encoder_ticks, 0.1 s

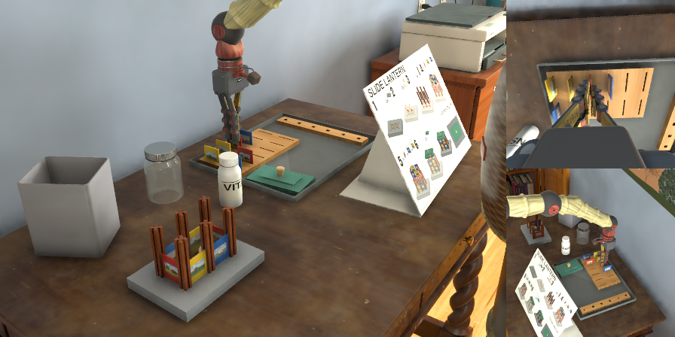R joints 16 75 16 38 0 52 6, 795 -216 62, -1 1 -100, -38 -93 0, 2. Torso joints 399. Base. Camera 350 1041 629, 27 -85 -45, -96 -28 -3
2230,2896,2227,2478,2052,2641,2116,2,399,0,0,2048

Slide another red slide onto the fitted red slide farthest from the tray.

2230,2881,2230,2488,2052,2642,2116,0,399,0,0,2048
